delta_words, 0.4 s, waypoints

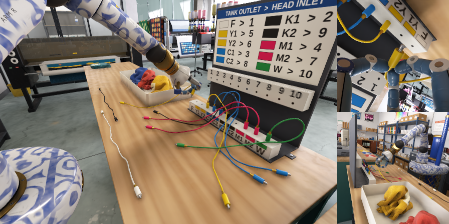R 113 233 708, 64 68 36, -60 15 78, 4, tips 0 -14 132, 10 6 131, -3 3 131. Base. Camera 1190, -1 44 90, 100 3 0

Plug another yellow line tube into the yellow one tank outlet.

R right 58 down 35 away 42 tipaway 9 cw 13 tipright 6 close 4t500505497i496497496m506496496 B500500500
